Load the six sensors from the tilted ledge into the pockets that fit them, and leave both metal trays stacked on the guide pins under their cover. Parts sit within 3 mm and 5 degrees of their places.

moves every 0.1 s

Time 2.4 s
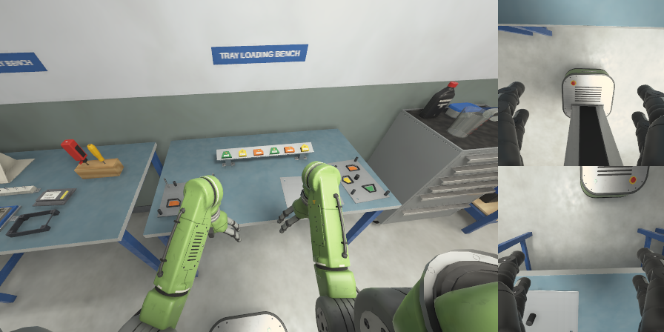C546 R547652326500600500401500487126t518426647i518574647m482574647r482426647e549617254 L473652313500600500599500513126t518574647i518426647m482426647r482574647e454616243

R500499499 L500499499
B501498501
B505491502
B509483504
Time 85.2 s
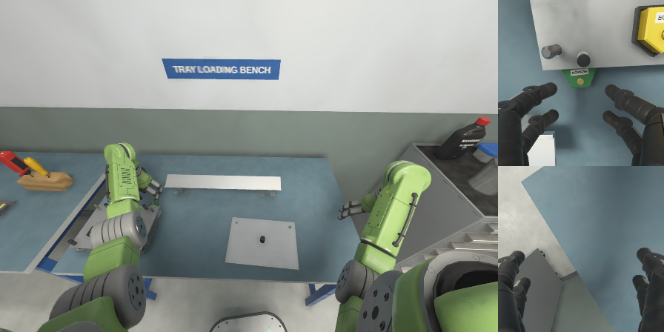C546 R605653328500600500411500546126t518426647i518574647m482574647r482426647e564617268 L387669366500600502400500506055t518535647i518464647m482464647r482536647e421610295

L500510500498490500500
L500506499499493500500
hold
hold
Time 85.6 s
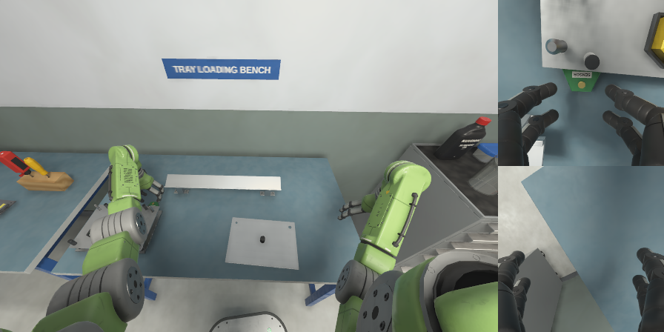C546 R605653328500600500411500546126t518426647i518574647m482574647r482426647e564617268 L387672366500600500400500495055t518535647i518464647m482464647r482536647e421609296

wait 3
L501499499
hold
hold
L500509499t500499500i500501500m500501500r500499500
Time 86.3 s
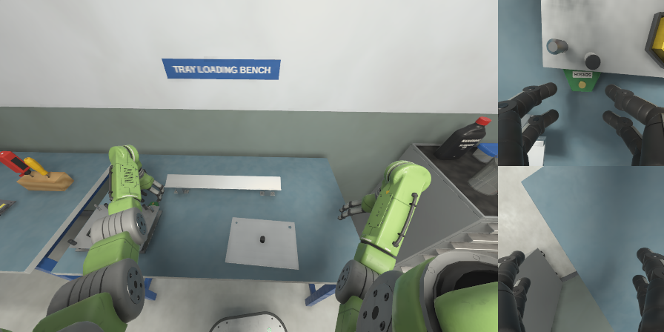C546 R605653328500600500411500546126t518426647i518574647m482574647r482426647e564617268 L387672366500600500400500495055t518535647i518464647m482464647r482536647e421609296

L500517499501501500500t500497500i500504500m500503500r500497500
L500518499t500492498i500511498m500511498r500489498
L500513499t500497500i500503500m500503500r500497500
L500509499t500501500i500499500m500499500r500501500
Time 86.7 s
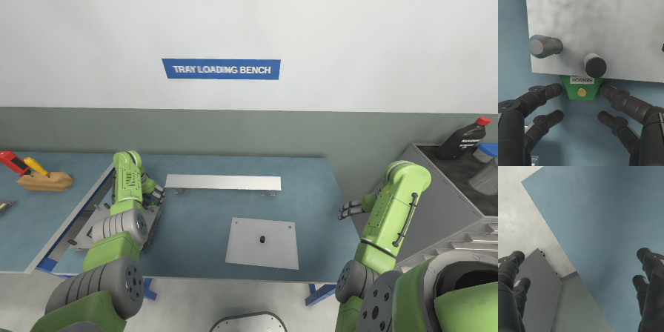C546 R605653328500600500411500546126t518426647i518574647m482574647r482426647e565617268 L387680366500600500400500496044t518530646i518470646m482470646r482530646e421610296

L500507498t500499501i500501501m500501501r500499501
L500504498t500495500i500505500m500504500r500496500
L501503498t500495500i500505500
Lt500499500i500501500m500501500r500499500
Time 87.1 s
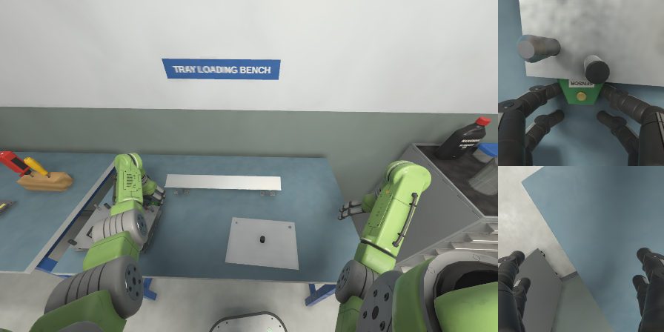C546 R605653328500600500411500546126t518426647i518574647m482574647r482426647e564617268 L387682366500600500400500496041t518529647i518471647m482472646r482528646e420611296

Lt500492498i500512497m500510498r500490498
Lt500484495i500523492m500521493r500479493
Lt500478492i500530488m500528489r500472489
L500499499t501482494i500526491m500517493r500483493
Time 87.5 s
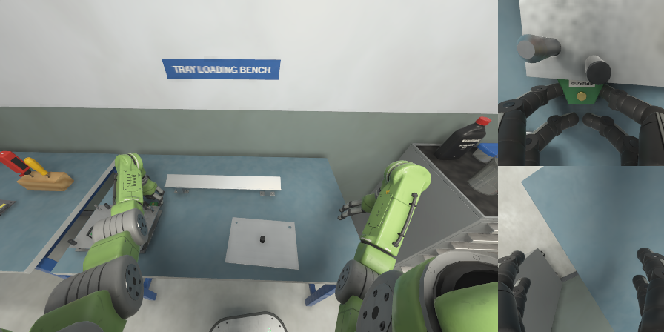C546 R605653328500600500411500546126t518426647i518574647m482574647r482426647e564617268 L387682366500600500400500496037t518527646i518473646m482494639r482507639e421611296

L500497500t501483495i500523493m500505499r500495499
L500495501t500487497i500518496m500495504r500505504
L501491502t500490498i500513497m500491504r500509504
L501487503t500493499i500511498m500490504r500510504
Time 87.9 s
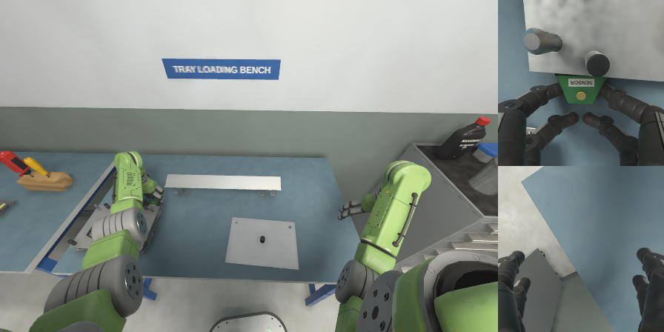C546 R605653328500600500411500546126t518426647i518574647m482574647r482426647e564617268 L387680367500600500400500496038t518527646i518472646m482488643r482512643e421610297

L500482502t500494499i500509498m500490503r500510503
L500478500t500495499i500507499m500492502r500508502
L500476499t500495499i500506499m500494501r500506501
L501476499t500496499i500505499m500495501r500505501
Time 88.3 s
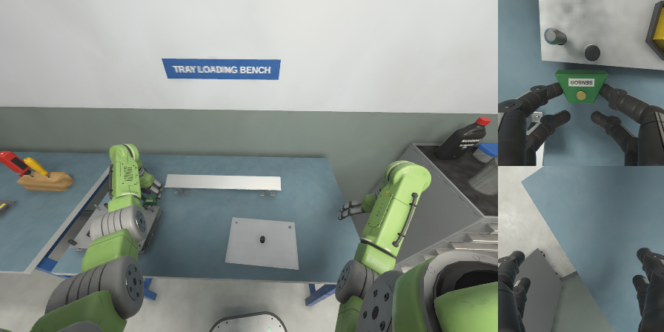C546 R605653328500600500411500546126t518426647i518574647m482574647r482426647e564617268 L387672368500600501400500496039t518528647i518472647m482480645r482520645e420608297

L501481498499500500500t500495499i500507499m500498501r500502501
L500487497t500493499i500510498m500503500r500497500
L500493498t500491498i500513497m500507499r500493499
L500497498m500506498r500494498
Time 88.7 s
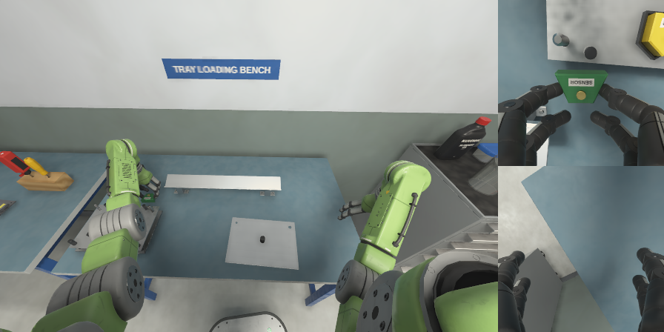C546 R605653328500600500411500546126t518426647i518574647m482574647r482426647e564617268 L387667368500600500400500496039t518527647i518472647m482482645r482518645e420607298

Lt500493498i501510497m500501499r500499499
Lt500495499i501508499m500497501r500503501
L501498499t500496499i501506499m500494502r500506502
L501493499t500497499i501505499r500505501
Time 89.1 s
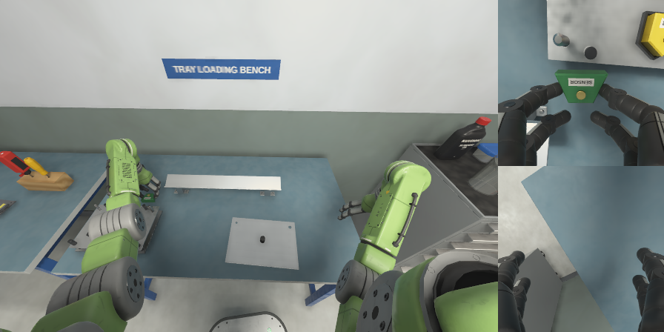C546 R605653328500600500411500546126t518426647i518574647m482574647r482426647e564617268 L387666368500600500400500496039t518527647i518472647m482479646r482521646e421607298

L499486498500499500500i501505499m500496501r500504501
L494481493500495500500i501504499m500497500r500503500
L487480487500489500500i501505499m500499500r500501500
L476484477500480500500t500494499i501508498m500502499r500498499
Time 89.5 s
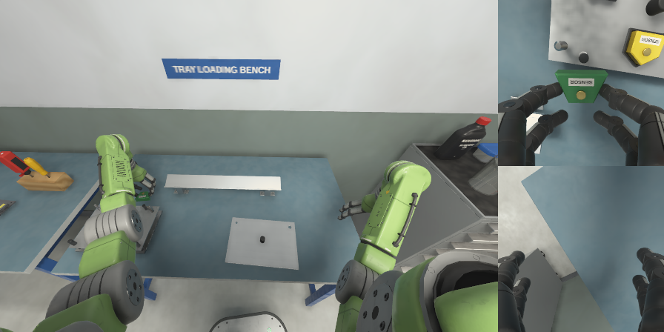C546 R605653328500600500411500546126t518426647i518574647m482574647r482426647e564617268 L383659364500600500401500485040t518528647i518472647m482476646r482524646e419606296

L467488470500473500500t500492498i501512497m500506498r500494498
L463493466500469500500t500491498i501513497m500507498r500493498
L462495466499466500500t500492498i501512497m500505499r500495499
L462497467499465499500t500493498i501510497m500501500r500500501
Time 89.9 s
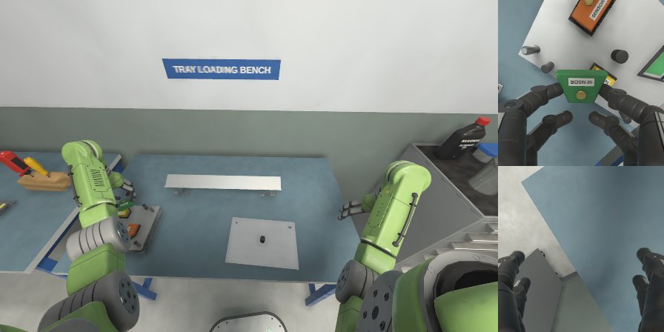C546 R605653328500600500411500546126t518426647i518574647m482574647r482426647e565617268 L368656350500600500419500441038t518527647i518472647m482483644r482517644e413609289

L463498468500465500500t500495499i501508498m500497501r500503501
L463501467500465500500t500496499i501506499m500495501r500505501
L464503467499466500500i501505499m500495501
L465505468499468500500t500497499i501505499m500496501r500504501
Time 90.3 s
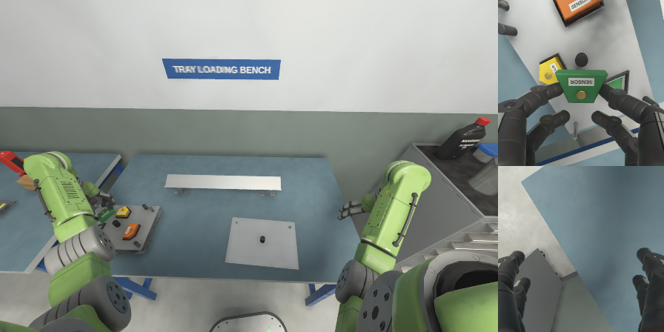C546 R605653328500600500411500546126t518426647i518574647m482574647r482426647e565617268 L352657337500600500459500409039t518527647i518472647m482478645r482522645e405610283

L468507471500471501500t500496499i501506499m500498501r500502501
L473511475500476501500t500494499i501508498m500502500r500499500
L479513480500481500500t500492499i501511498m500505499r500495499
L487514487500486500500t500493498i501511497
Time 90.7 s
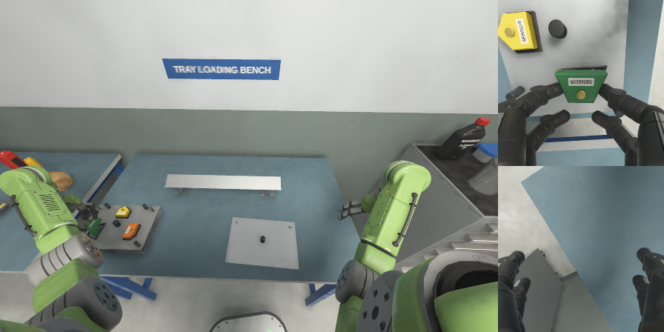C546 R605653328500600500411500546126t518426647i518574647m482574647r482426647e565617268 L341663327501600500491500400038t518527647i518472647m482480645r482521645e400611278

L493513493500490501500t500494498i501509498m500502499r500498499
L497507497500495501500t500495498i501507498m500498500r500502500
Lt500496499i502506499m500496501r500503501
Lt500497499i502505499m500496501r500504501
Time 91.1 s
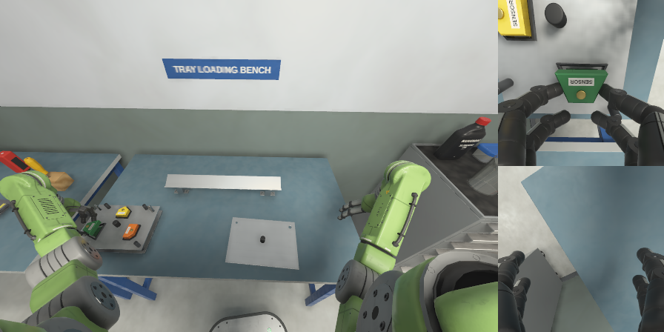C546 R605653328500600500411500546126t518426647i518574647m482574647r482426647e565617268 L340666326500600500497500400039t518527647i518472647m482479645r482521645e399612277

Lt500496500i502507499m500498501r500502501
Lt500495499i502508498m500501500r500499500
Lt500493499i502510498m500503499r500497499
L502499499t500494498i502508498m500502499r500498499
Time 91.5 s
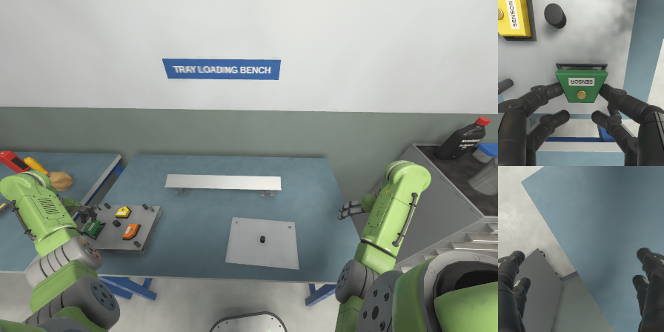C546 R605653328500600500411500546126t518426647i518574647m482574647r482426647e565617268 L340665326500600500497500400039t518527647i518472647m482479645r482521645e399612277

Lt500495499i502507499m500499500r500501500
Lt500496499i502506499
L501498499t500497499i502505499m500497501r500503501
Li501505499
Li501505499
L501501499t500495499i501507499m500501500r500499500
